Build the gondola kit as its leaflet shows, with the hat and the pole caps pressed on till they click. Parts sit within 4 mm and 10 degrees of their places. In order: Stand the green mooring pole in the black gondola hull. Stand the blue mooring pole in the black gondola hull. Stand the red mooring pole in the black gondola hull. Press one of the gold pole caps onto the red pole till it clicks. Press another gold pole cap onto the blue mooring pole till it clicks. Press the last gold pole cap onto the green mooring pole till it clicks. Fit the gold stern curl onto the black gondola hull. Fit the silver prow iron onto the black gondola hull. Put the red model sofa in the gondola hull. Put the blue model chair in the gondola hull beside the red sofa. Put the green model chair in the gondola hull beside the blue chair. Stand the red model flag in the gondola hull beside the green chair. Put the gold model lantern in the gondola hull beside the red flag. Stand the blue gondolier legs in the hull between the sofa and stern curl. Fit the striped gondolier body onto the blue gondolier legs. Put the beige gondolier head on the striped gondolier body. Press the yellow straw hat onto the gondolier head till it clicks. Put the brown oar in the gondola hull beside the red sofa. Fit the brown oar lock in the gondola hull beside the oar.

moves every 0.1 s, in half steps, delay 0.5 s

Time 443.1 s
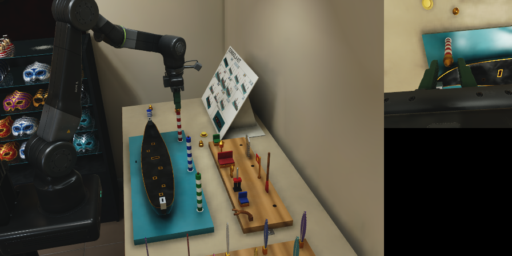C529 R475652570500600500516500401033e410550521

R453532595
R454532593
R455532592
R454534593
R454534593
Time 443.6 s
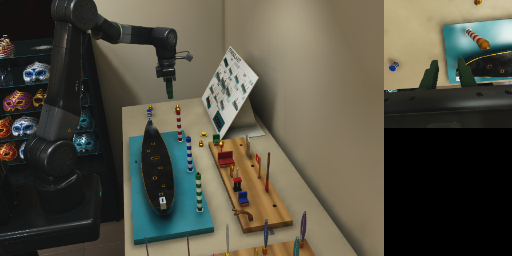C529 R467651589500600499516499401036e408552528

R454532593
R452532593
R452532593
R455534592
R457544588
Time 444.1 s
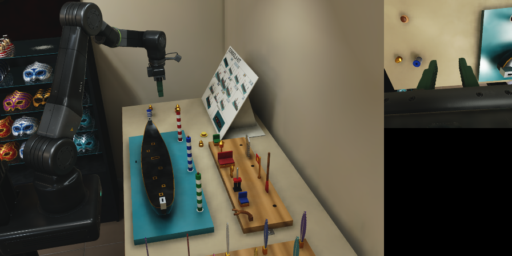C529 R455660615500600499516499401037e407561545

R460554578
R470564559
R483568536
R492556514
R497538501
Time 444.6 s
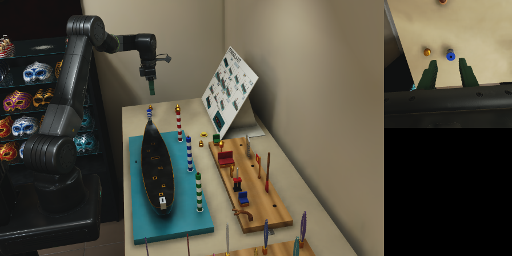C529 R443670641500600499516499401037e403575563

R499518497
R499506497
hold
hold
hold
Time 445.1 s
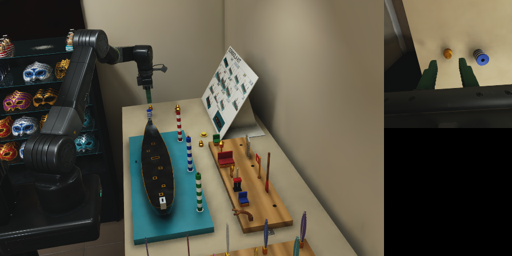C529 R437686653500600500516500401037e402590575

hold
R501512498
R503526499
R503530499
R501524498
hold
R499502497
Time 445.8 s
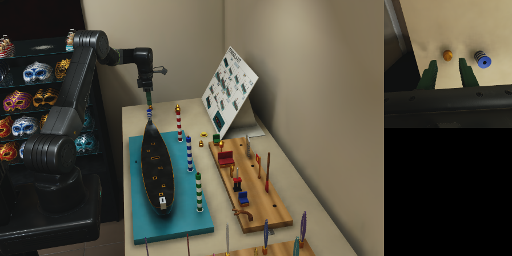C529 R437688653500600500516500401037e402591576

hold
R499498497500500500463
hold
hold
hold
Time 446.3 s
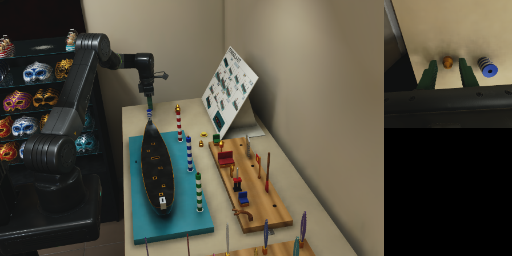C529 R438694653500600500516500401037e402594578

hold
hold
R499486497
R499464497
R502442483
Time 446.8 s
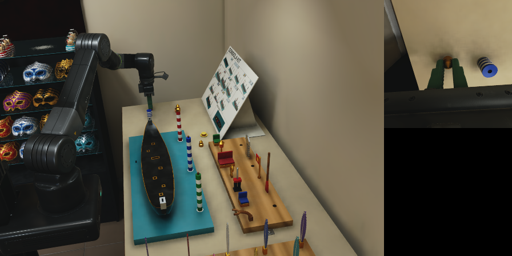C529 R438694653500600500516500401013e403594578

R508428456
R513430430
R517444409
R519458397
R519466392
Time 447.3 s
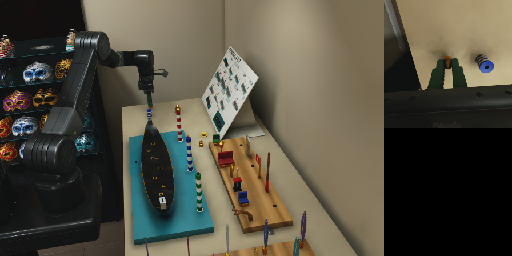C529 R438690653500600500516500401013e402592577

R519470392
R521470393
R523470394
R523470394
R526470393
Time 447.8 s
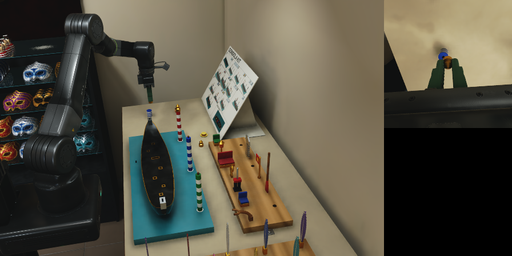C529 R442675631500600500516500401013e403573561

R529468395
R531468396
R534470395
R537470397
R541470399
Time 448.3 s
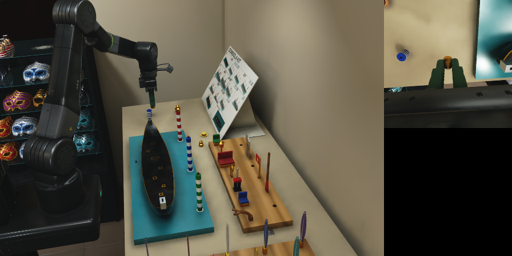C529 R448667602500600500516500401013e403558541

R542470400
R544470401
R549470401
R550470402
R551470405
